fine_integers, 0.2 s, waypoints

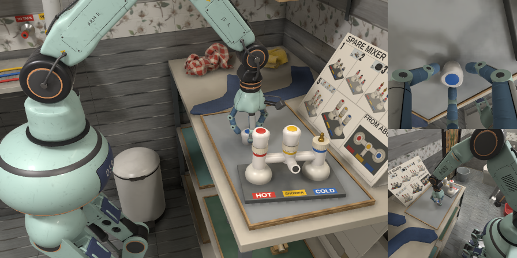R 489 79 49, 0 0 -100, -85 -53 0, 51, tips 0 -33 146, 30 17 146, -29 17 147. Base. Camera 366 -806 645, -4 84 -54, 100 1 -6
48912,7907,4901,27504,-15181,-53,5141,0,-3341,14641,2974,1700,14617,-2901,1667,14664,0,0,0

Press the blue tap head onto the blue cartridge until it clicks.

48937,7900,4900,27580,-15154,-119,4239,0,-2841,14641,2574,1500,14617,-2501,1467,14664,-38,9,-1
